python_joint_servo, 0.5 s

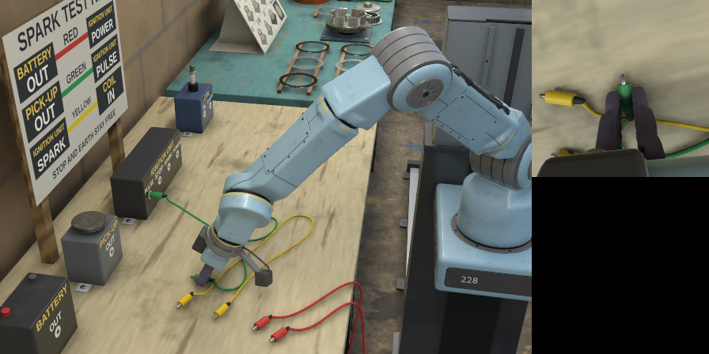R joints 35 48 -31 101 16 18 17, 350 -522 865, -3 -44 -90, -100 5 1, 11. Torso joints 504. Base. Camera 1264 -220 1619, -85 -17 -50, -20 98 -1
arm.servo_j([0.616, 0.841, -0.535, 1.761, 0.280, 0.309, 0.289])
arm.gripper.move(0.011)
torso.move(0.504)
base.move(0.000, 0.000, 0.000)

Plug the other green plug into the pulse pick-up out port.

arm.servo_j([0.616, 0.750, -0.587, 1.680, 0.189, 0.494, 0.223])
arm.gripper.move(0.000)
